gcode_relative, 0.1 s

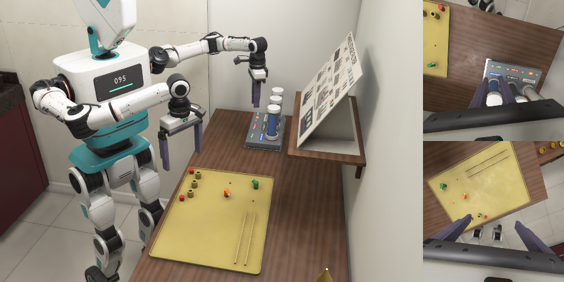R 508 -15 252, 0 0 -100, 0 -100 0, 128. L 365 523 215, 0 1 -100, -80 60 0, 30. Base. Camera 1354 -687 985, -62 58 -53, 69 72 -1

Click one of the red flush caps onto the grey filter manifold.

T2 G91 G1 X1.0 Y-22.7 Z-6.6 A0.1 B-0.2 C-1.5 S29.7
